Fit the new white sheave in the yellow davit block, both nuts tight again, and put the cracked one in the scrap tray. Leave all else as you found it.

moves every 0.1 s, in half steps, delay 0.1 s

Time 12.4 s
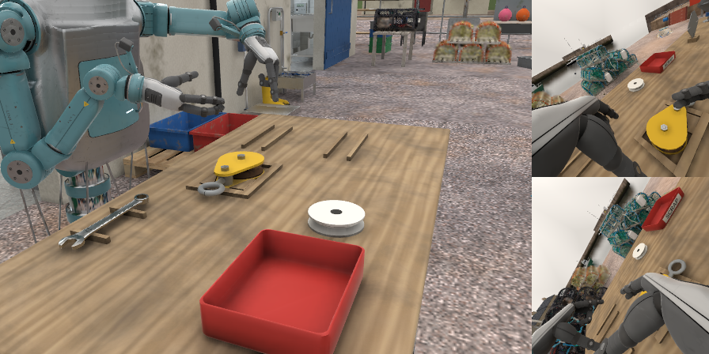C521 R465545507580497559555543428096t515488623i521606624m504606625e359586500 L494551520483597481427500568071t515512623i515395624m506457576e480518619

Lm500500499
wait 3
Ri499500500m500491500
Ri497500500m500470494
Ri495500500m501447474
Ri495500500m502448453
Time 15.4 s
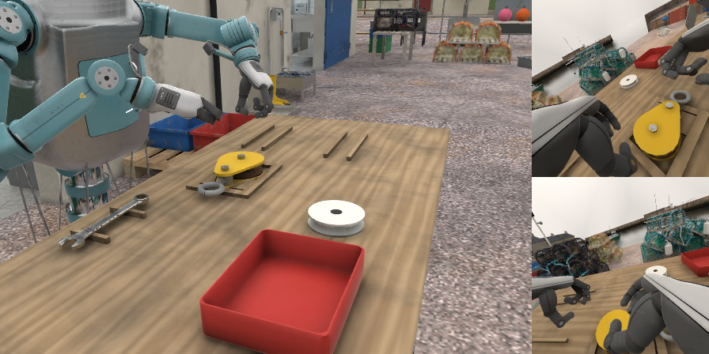C521 R468556487541556572584508447014t517526606i518565606m506543573e366563445 L490565512483597481427500568013t517475606i518437606m506457573e480525611

R507516471468476506500i500499501 L494520487t501499500i500500501m500500501
R507516471468476506500t501509497i502491496m500500498 L494518487t501491497i502508496m500500497
R508516472470478507500t500501500i500499500m500500501 L494518487t500499500i500500499m500500499
R508514472470478507500i500503501 L494518487t500500501i499496501m500500501
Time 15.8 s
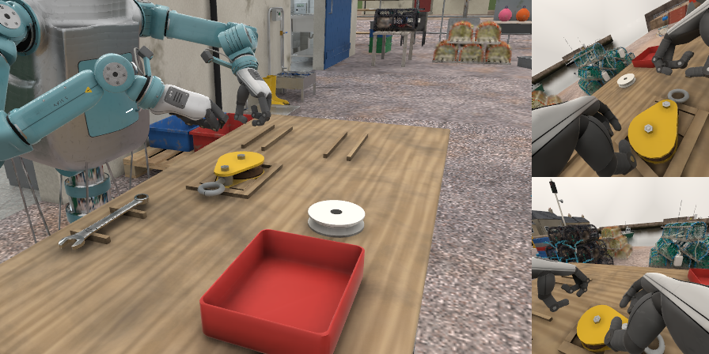C521 R469560481526573563592501461008t518530605i519561605m506543572e369556439 L489568509483597481427500568008t518471605i519439605m506456573e479527609

R508514472468478506500i499506503 L494518487m500500502
R507514471468478506500i499503501 L495516488
R508516472467478507500 L495516488
R509518474468478509500 L494516487
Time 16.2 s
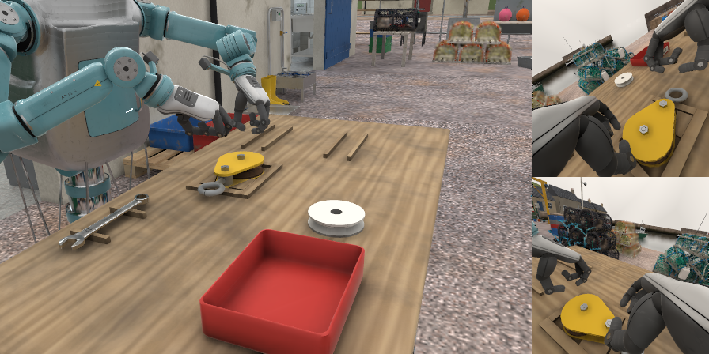C521 R470564474513586548597498476012t517527606i517566608m506543574e374550436 L488572506483597481427500568012t517472606i517433607m506456574e479529606

R509522479470478507500 L494516487
R511534491473480505500 L495516488
R515546506475482505500 L495516488
R518546519484488503500 L495514488
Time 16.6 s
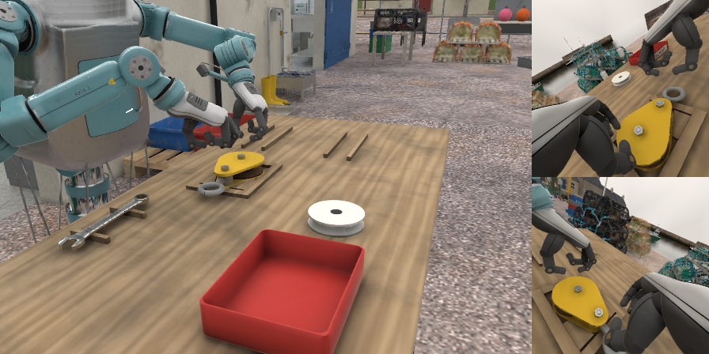C521 R472570470503595530600500491013t517527606i517566608m506543574e379547436 L487575503483597481427500568013t517472606i517433607m506456574e478531603

R515540524 L498510491
R507524518
hold
hold
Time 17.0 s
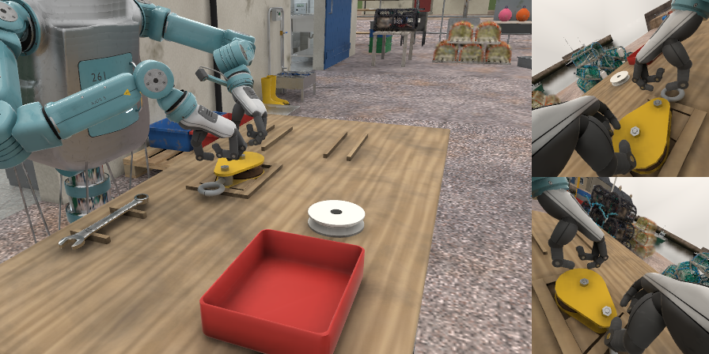C521 R474577474501597526600500495013t517527606i517566608m506543574e383550439 L486577502483597481427500568013t517472606i517433607m506456574e478532602

R500500500
hold
R502504506 L496504495
R504512515 L491510484
R507520520 L487518475501500502500
R505524519 L486522470
